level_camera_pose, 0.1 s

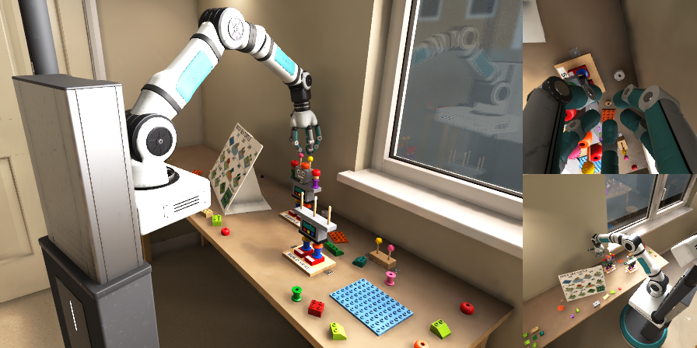R 176 372 1260, 16 99 -6, 78 -16 -61, 28, tips 0 -28 147, 18 -6 147, 12 16 147, -11 15 147, -19 -6 147. Base. Camera 619, 0 35 94, 100 -1 0
R544593565516599494578484439028t500500500i500500500m500500500r500500500l500500500 B500500500

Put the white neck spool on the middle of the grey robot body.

R544593565515599494578484439019t500507499i497501499m498497499r502497499l504501499
